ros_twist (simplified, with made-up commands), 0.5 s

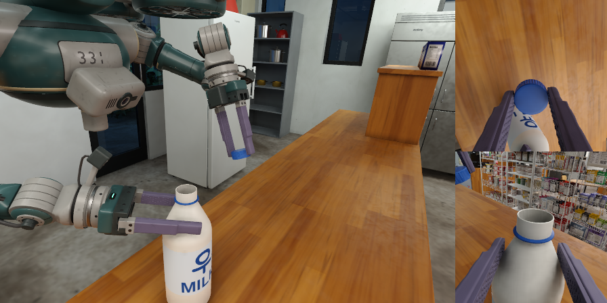R 409 -32 1130, 72 67 -17, 68 -74 0, 62. L 398 135 1194, 35 -5 -93, 93 -7 36, 39. Camera 656 -317 1387, -50 79 -36, 83 55 3

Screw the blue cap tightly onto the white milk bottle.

right_twist: {linear: {x: 0.001, y: 0.000, z: 0.002}, angular: {x: 0.00, y: -0.01, z: 0.00}}
right_gripper: {position: 0.055}
left_twist: {linear: {x: 0.004, y: -0.223, z: 0.021}, angular: {x: 0.04, y: 0.61, z: 0.37}}
left_gripper: {position: 0.033}
